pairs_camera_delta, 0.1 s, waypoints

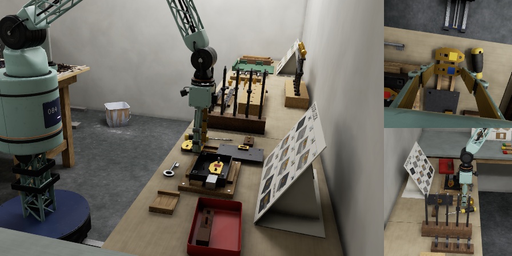R 31 56 1444, -4 93 36, 24 -34 91, 90. Base. Camera 1362, 4 -93 -35

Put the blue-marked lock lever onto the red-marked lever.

position x=+2 y=-34 z=-23 rotation rx=-0.1 ry=-0.3 rz=+0.1 grip=-12 | base forward=+0 left=+0 turn_left=+0.0
